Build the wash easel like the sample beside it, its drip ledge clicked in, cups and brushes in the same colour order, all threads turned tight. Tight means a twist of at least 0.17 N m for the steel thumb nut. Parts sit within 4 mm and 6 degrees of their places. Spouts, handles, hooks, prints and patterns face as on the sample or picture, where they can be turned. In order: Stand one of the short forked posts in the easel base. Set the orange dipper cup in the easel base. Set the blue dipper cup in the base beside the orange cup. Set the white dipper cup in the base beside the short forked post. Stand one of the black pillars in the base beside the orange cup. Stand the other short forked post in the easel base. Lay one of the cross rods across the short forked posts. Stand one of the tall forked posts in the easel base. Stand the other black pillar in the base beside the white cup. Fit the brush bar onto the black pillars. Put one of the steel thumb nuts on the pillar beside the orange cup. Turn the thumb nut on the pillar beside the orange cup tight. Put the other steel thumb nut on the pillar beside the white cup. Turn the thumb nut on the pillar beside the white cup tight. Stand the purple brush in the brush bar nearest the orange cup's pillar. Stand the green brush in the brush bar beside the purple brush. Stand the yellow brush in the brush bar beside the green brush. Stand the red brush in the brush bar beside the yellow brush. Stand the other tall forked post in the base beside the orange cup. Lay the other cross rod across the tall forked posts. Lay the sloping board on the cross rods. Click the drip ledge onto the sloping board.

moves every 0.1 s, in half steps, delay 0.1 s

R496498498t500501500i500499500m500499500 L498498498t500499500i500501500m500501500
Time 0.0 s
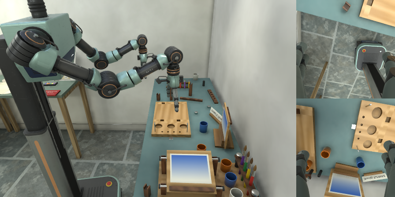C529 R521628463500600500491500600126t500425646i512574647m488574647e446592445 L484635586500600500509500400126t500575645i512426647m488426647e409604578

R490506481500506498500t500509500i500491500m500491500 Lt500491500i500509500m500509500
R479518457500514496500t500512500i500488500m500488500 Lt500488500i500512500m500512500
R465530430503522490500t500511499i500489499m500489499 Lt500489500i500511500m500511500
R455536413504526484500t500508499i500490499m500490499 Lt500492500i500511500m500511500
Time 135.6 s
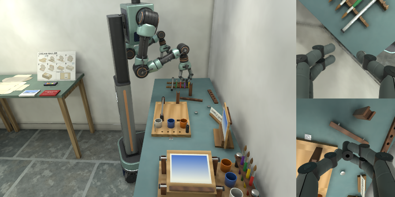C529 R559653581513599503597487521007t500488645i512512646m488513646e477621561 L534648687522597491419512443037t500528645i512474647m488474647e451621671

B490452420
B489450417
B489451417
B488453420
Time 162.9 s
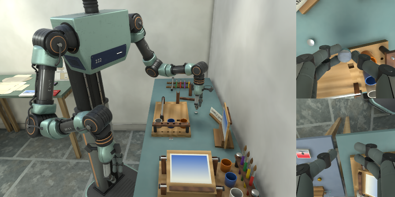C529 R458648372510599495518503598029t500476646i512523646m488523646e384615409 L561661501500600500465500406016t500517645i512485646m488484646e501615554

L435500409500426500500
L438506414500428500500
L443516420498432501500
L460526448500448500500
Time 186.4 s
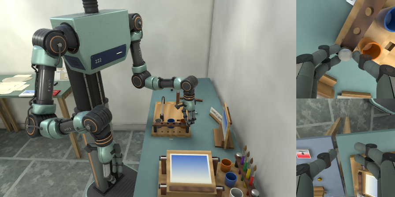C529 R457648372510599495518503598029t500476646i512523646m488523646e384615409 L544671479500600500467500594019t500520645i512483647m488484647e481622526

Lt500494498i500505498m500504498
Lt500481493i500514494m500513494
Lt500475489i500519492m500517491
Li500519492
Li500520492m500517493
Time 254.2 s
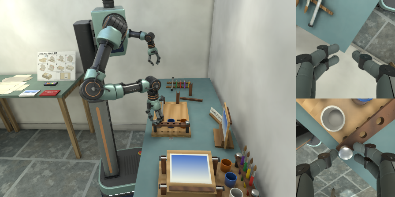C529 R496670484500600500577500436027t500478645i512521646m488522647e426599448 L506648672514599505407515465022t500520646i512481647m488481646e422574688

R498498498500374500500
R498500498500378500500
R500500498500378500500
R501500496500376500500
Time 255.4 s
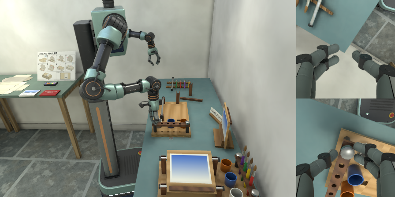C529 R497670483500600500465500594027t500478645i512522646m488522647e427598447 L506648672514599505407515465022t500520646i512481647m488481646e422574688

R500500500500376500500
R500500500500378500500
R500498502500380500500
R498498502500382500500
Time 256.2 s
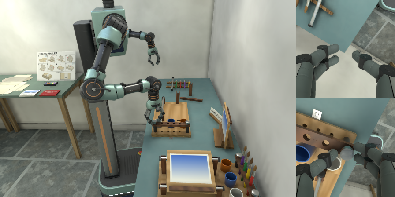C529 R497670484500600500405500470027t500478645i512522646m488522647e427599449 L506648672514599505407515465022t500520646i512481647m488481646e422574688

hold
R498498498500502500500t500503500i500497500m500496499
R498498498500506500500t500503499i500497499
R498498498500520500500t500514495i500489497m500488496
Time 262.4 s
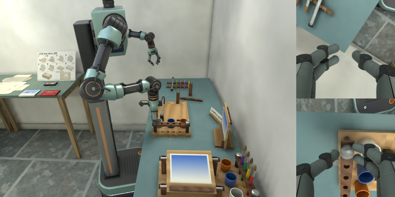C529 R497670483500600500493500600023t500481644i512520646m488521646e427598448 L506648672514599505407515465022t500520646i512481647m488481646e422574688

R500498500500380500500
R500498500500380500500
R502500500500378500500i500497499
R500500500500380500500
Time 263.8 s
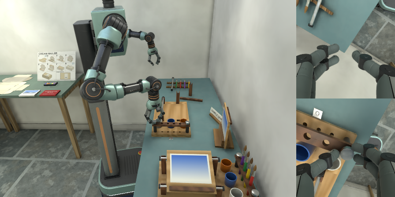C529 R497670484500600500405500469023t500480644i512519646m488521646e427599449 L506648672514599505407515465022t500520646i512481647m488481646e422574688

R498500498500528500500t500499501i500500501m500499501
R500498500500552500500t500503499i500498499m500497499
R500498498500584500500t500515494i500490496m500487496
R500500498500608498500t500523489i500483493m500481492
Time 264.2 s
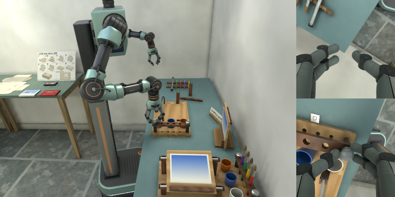C529 R497670483500600500401500487018t500482644i512516646m488519646e427599449 L506648672514599505407515465022t500520646i512481647m488481646e422574688

R498500498500620498500t500518492i500486495m500483494
R498498500500620500500t500512495i500489496m500486495
R500498500500620500500t500513495
R500500500500618500500t500514494i500489496m500485495
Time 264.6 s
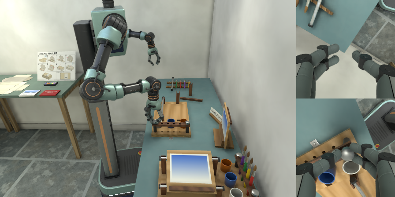C529 R497670483500600500422500562015t500485644i512515645m488518646e427599448 L506648672514599505407515465022t500520646i512481647m488481646e422574688

R500500500500620498500
R500500500500622498500t500513495m500487496
R502500498500618500500i500490497
R502500498500620500500t500512495i500491497m500488496
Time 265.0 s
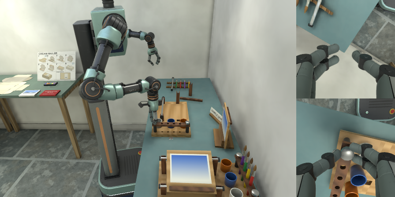C529 R496670483500600500494500600015t500484644i512515645m488518646e426598448 L506648672514599505407515465022t500520646i512481647m488481646e422574688

R502500498500620500500t500511495i500492497m500489496
R502500498500622500500t500509497i500492498m500490497
R502500498500620500500i500493498m500491497
R502500498498618500500
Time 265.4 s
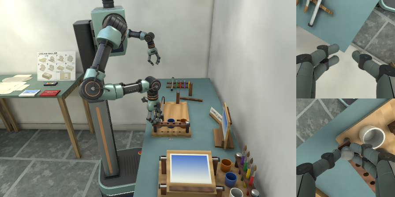C529 R496670484499600500571500571015t500484644i512515646m488518646e427599448 L506648673514599505407515465022t500520646i512481647m488481646e422574688

R503500496498620500500t500508497i500494498m500492498
R503500496500620498500i500495498m500493498
R503500496500620498500t500507497i500496498m500494498
R501500496500618500500i500497499m500495498
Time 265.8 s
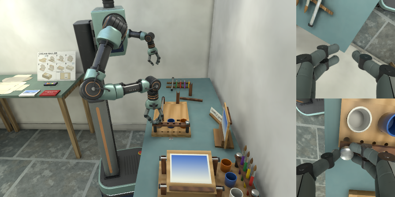C529 R496670484499600500600501505016t500483645i512515646m488517646e426599449 L506648673514599505407515465022t500520646i512481647m488481646e422574688

R501500496500618500500t500506498i500498499
R501500496498620500500t500507497i500497499
R501500496498622500500t500509497i500496499m500494498
R501500496500620500500t500510497i500495499m500493498
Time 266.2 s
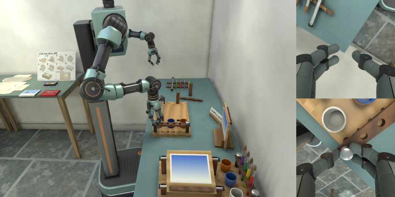C529 R497670484500600500563500422016t500483645i512515646m488517646e426599449 L506648673514599505407515465022t500520646i512481647m488481646e422574688

R501500496500618500500t500510496i500494498m500492497
R501500496500620500500t500509497m500492498
R501500496500622500500t500507498i500497499m500494498
R499500496500618500500
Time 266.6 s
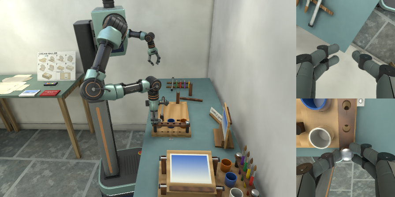C529 R497670484500600500483500401015t500483644i512514646m488517646e427600449 L506648672514599505407515465022t500520646i512481647m488481646e422574688

R498500498500612500500t500506498i500498499m500495498
R498500498500568500500t500505498
Ri500499500m500496499
R498500500500504500500i500498500m500495499
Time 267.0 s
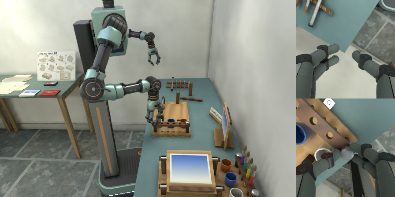C529 R497670484500600500423500436016t500483645i512515646m488518646e427599449 L506648672514599505407515465022t500520646i512481647m488481646e422574688

Rt500506498i500497499m500494498
hold
Rt500504499i500497499m500496499
R498500498500498500500t500501500i500499500m500499500
R498500500500492500500t500499500i500501500m500501500
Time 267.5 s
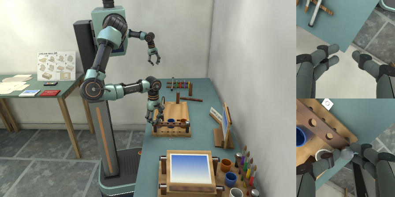C529 R497670484500600500422500437017t500483645i512515646m488518646e427599449 L506648672514599505407515465022t500520646i512481647m488481646e422574688

R498500500500478500500t500498500i500503500m500503500
R498500500500458500500t500497500i500504500m500503500
R498500500500426500500
R498500500500398500500m500501500
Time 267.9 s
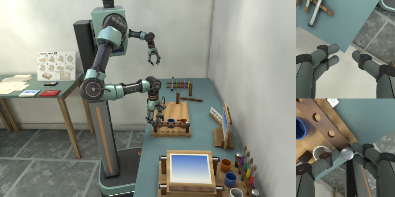C529 R497671484500600500438500422022t500480645i512518646m488521646e427599449 L506648672514599505407515465022t500520646i512481647m488481646e422574688

R498500500500382500500t500499500i500503500
R498500500500376500500t500499500
R498500500500374500500t500499500
R496498497500374500500t500499500
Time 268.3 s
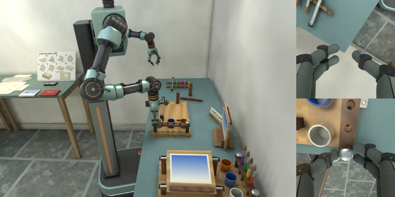C529 R497671484500600500503500400025t500479645i512521646m488521646e426600450 L506648672514599505407515465022t500520646i512481647m488481646e422574688

R496498497500374500500
R496500497500374500500
R498500498500376500500
R498500498500384500500
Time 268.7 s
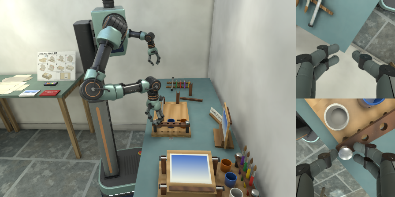C529 R496671484500600500585500448026t500478645i512522646m488521646e426599449 L506648672514599505407515465022t500520646i512481647m488481646e422574688

R498498498500424500500
R498498500500470500500
hold
R500500500
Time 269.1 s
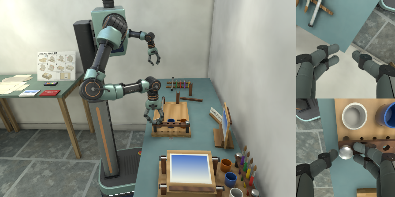C529 R496671484500600500600500490026t500478645i512522646m488521646e426599449 L506648672514599505407515465022t500520646i512481647m488481646e422574688

Rt500503500i500497500m500496500
Rt500504500i500496500m500495500
hold
Rt500499500i500496500m500495500
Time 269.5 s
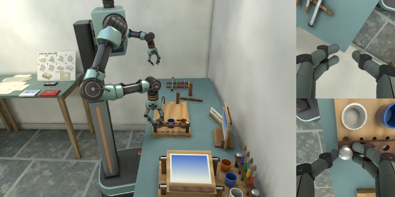C529 R496671484500600500599500490021t500480645i512519646m488518646e426599449 L506648672514599505407515465022t500520646i512481647m488481646e422574688

Ri500496500m500495500
Ri500496500m500495500
Rt500501500i500501500m500499500
Rt500514496i500491497m500491496
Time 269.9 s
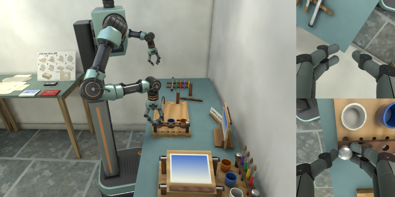C529 R497671484500600500599500490019t500479645i512516647m488514647e426599449 L506648672514599505407515465022t500520646i512481647m488481646e422574688

Rt500526489i500482492m500482491
Rt500532482i500475488m500475487
hold
Rt500529484i500476489
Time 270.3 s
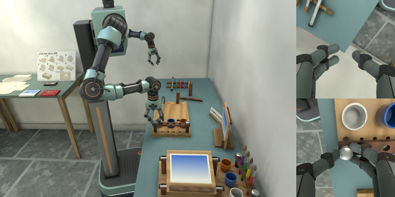C529 R496671484500600500599500490014t500483644i512514646m488513646e426599449 L506648672514599505407515465022t500520646i512481647m488481646e422574688

Rt500523489i500481492m500480491
Rt500524488i500480491m500478490
Rm500479490
R500498498500504500500t500522490i500482493m500481492
R500498498500528500500t500523489i500481492m500480491
R500498500500556500500t500526486i500478490m500477489
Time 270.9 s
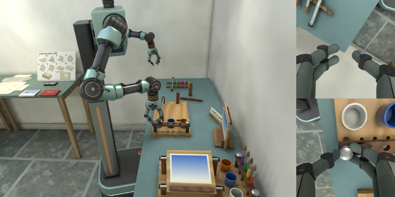C529 R496671484500600500599500489014t500483644i512514646m488513646e426599449 L506648672514599505407515465022t500520646i512481647m488481646e422574688

R500498500500572500500t500529484i500476489m500475488
R500498500500574500500t500531483i500475488m500474487
R500496500500566500500t500526487i500480491m500478490
R500496500500552500500t500523489i500482492m500480491
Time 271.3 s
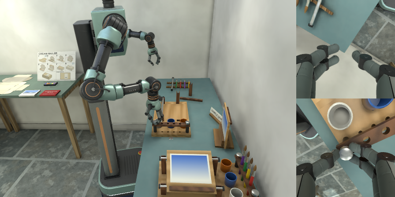C529 R496671484500600500582500443013t500483644i512514646m488513646e426600450 L506648672514599505407515465022t500520646i512481647m488481646e422574688

R500496500500530500500t500526486i500479490m500478489
R500498500500510500500t500522490i500483493m500481492
Rt500524489i500482492m500480491
hold
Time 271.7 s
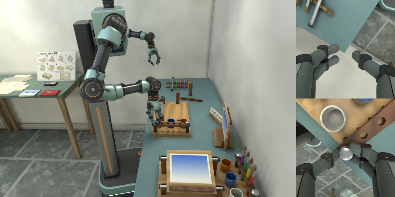C529 R496671484499600500570500428014t500483645i512514646m488513646e426600450 L506648672514599505407515465022t500520646i512481647m488481646e422574688

R500496500500508500500t500528485i500478490m500476488
R500496500500548500500t500523489i500482493m500480491
R502498500500584500500t500522490i500483493m500481492
R502498500500570498500t500524489i500482492m500480491
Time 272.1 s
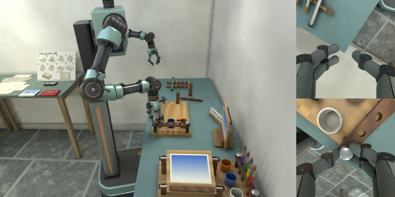C529 R496671484499600500561500421014t500483645i512514646m488513646e426600450 L506648672514599505407515465022t500520646i512481647m488481646e422574688

R500498500500530498500t500527486i500479490m500477489
Rt500530484i500477489m500475487
Rt500531482i500476488m500474486
R502496500500508500500t500526486i500480490m500478489
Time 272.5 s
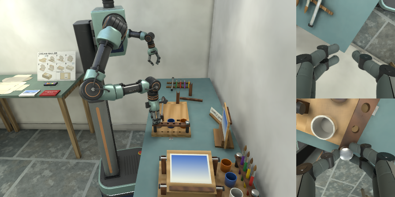C529 R496671484500600500533500406013t500483645i512514646m488513646e426599449 L506648672514599505407515465022t500520646i512481647m488481646e422574688

R502496500500548500500i500479490m500477489
R502496500500584500500t500529484i500477489m500475487
R502496500500570500500t500531483i500476488m500474486
R502496500500532500500
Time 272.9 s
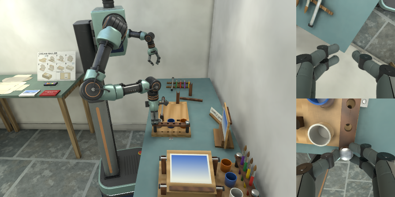C529 R497671484500600500496500400013t500483644i512514646m488513646e426600450 L506648672514599505407515465022t500520646i512481647m488481646e422574688

hold
Rt500530483
R502496498500502500500t500524488i500481491m500480490
R502496498500518500500t500508497i500493498m500493498
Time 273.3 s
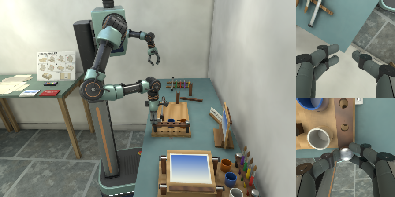C529 R497671484500600500489500401013t500483644i512514646m488513646e426600450 L506648672514599505407515465022t500520646i512481647m488481646e422574688

R502496498500538500500t500499500i500501500m500501500
R502496498500560500500
R502498498500578500500
R502498498498588500500
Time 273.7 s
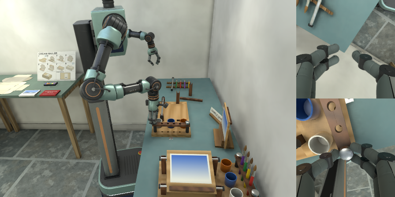C529 R497671484500600501459500409018t500481645i512516646m488516647e427599449 L506648672514599505407515465022t500520646i512481647m488481646e422574688

R502498498498582500500m500497499
R500498500500554500500t500502500i500499500m500496499
Ri500498500m500494499
Rt500502499m500493498
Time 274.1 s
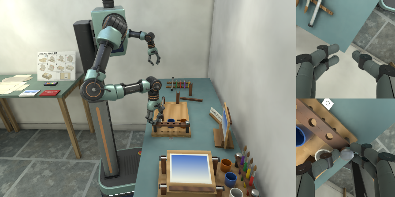C529 R497671484500600500422500437018t500481645i512516646m488518648e427600449 L506648672514599505407515465022t500520646i512481647m488481646e422574688

Ri500498499m500492498
Rt500498499i500502499m500496497
R500500500500498500500t500496499i500503499m500497497
R500500500500494500500i500504499
R500498500500478498500t500499500i500503500
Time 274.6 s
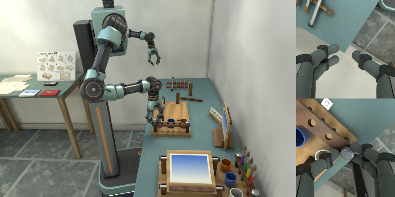C529 R497671484500600500422500437020t500480644i512517646m488518647e427600449 L506648672514599505407515465022t500520646i512481647m488481646e422574688

R498498500500460498500t500501500
R498498500500426500500t500502501i500500501
R498498500500396500500
R498498500500380500500m500498499
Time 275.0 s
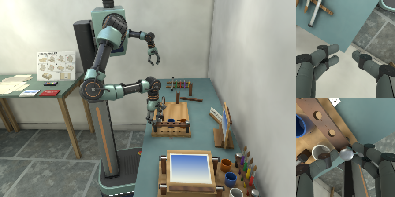C529 R497671484500600500443500418022t500479644i512519646m488517646e426600449 L506648672514599505407515465022t500520646i512481647m488481646e422574688

R498498498500376500500
R500500498500376500500
R500500498500374500500m500499500
R498498498500376500500m500500501
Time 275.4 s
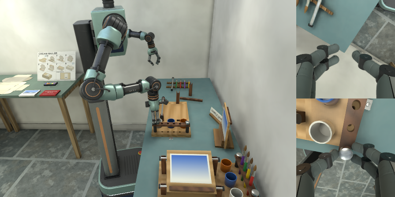C529 R497671484500600500526500403021t500480645i512519646m488516645e426599449 L506648672514599505407515465022t500520646i512481647m488481646e422574688

R498498498500376500500m500501501
R498500498500376500500
R496500497500382500500t500501499m500501500
R497500495500422500500
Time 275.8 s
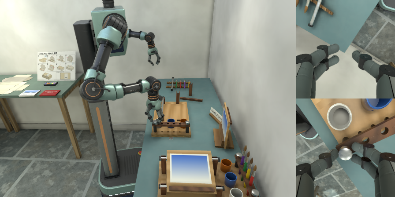C529 R497671484500600500590500457021t500479645i512519646m488517646e426599449 L506648672514599505407515465022t500520646i512481647m488481646e422574688

R498500498500468500500m500501500
hold
hold
Rt500497501i500496500m500497500
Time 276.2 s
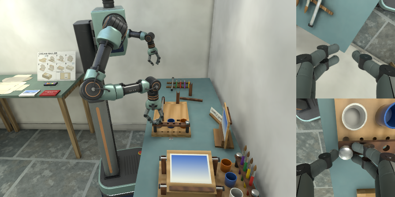C529 R496671484500600500599500490021t500480644i512519646m488518646e426599449 L506648672514599505407515465022t500520646i512481647m488481646e422574688

Rm500496500
Ri500496500
Ri500495500m500496500
Rt500505499i500496499m500497499
Rt500518494i500487495m500487495
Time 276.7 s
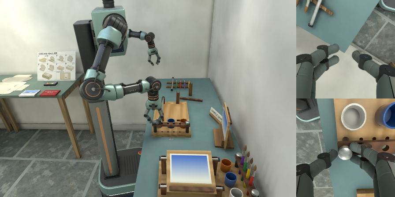C529 R497671484500600500599500490020t500477645i512515647m488514647e426599449 L506648672514599505407515465022t500520646i512481647m488481646e422574688

Rt500529486i500478489m500479489
Rt500530484i500475487m500476488
R498498498t500530484i500474487m500475488
hold
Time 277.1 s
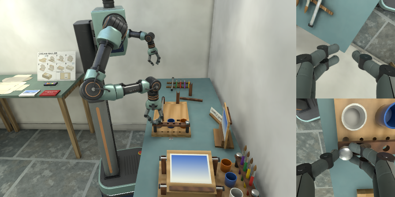C529 R497671484500600500599500490014t500482644i512513646m488513646e426599449 L506648672514599505407515465022t500520646i512481647m488481646e422574688

hold
R498498498500528500500
R498496498500558500500
R498496500500574500500
R498498500500572500500
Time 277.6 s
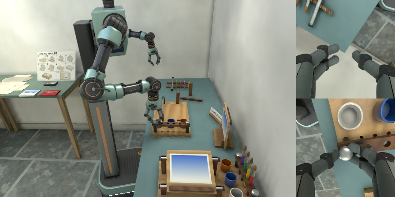C529 R497671484500600500596500471013t500482644i512513646m488512646e426599449 L506648672514599505407515465022t500520646i512481647m488481646e422574688

R498496500500566500500
R498496500500552500500
R498496500500532500500
hold
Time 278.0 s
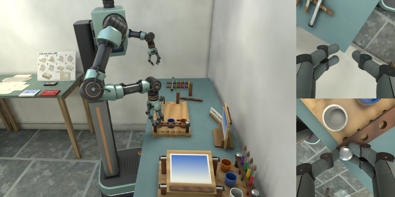C529 R497671484500600500573501432013t500482644i512513646m488512646e426599449 L506648672514599505407515465022t500520646i512481647m488481646e422574688

hold
hold
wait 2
R498496502
R498494502
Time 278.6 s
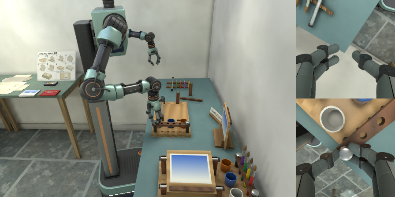C529 R497671484500600500569501428013t500482644i512512646m488512646e426599449 L506648672514599505407515465022t500520646i512481647m488481646e422574688

Ri500476488m500474487
hold
hold
R500496502500548500500
R500496502500588500500
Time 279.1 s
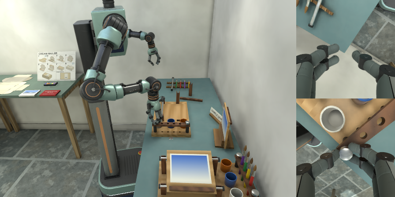C529 R497671484499600500569501428013t500482644i512513646m488513646e426600449 L506648672514599505407515465022t500520646i512481647m488481646e422574688

R500494502500574500500
hold
hold
R500496502
